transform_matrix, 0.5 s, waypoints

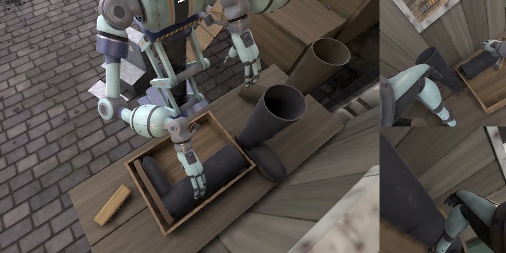R 638 -309 114, 30 -33 -89, 95 -1 33, 96, tips 15 -18 119, 21 111 121, 4 114 120, -12 114 118. L 454 6 327, 0 0 -100, -100 0 0, 96, tips 15 12 123, 21 -106 124, 4 -106 125, -13 -107 122. Camera 700 -367 809, -33 23 -92, 57 82 0
right matrix: 0.115 0.945 0.305 0.638 0.942 -0.006 -0.335 -0.309 -0.315 0.326 -0.892 0.114; gripper: 0.096; thumb: 0.015 -0.018 0.119; index: 0.021 0.111 0.121; middle: 0.004 0.114 0.120; ring: -0.012 0.114 0.118
left matrix: 0.001 -1.000 0.002 0.454 -1.000 -0.001 0.001 0.006 -0.001 -0.002 -1.000 0.327; gripper: 0.096; thumb: 0.015 0.012 0.123; index: 0.021 -0.106 0.124; middle: 0.004 -0.106 0.125; ring: -0.013 -0.107 0.122

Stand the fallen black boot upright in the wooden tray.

right matrix: 0.111 0.949 0.296 0.652 0.942 -0.006 -0.335 -0.328 -0.316 0.316 -0.895 0.068; thumb: 0.015 -0.019 0.119; index: 0.021 0.113 0.120; middle: 0.004 0.113 0.121; ring: -0.013 0.114 0.118
left matrix: 0.001 -1.000 0.002 0.454 -1.000 -0.001 0.001 0.005 -0.001 -0.002 -1.000 0.327
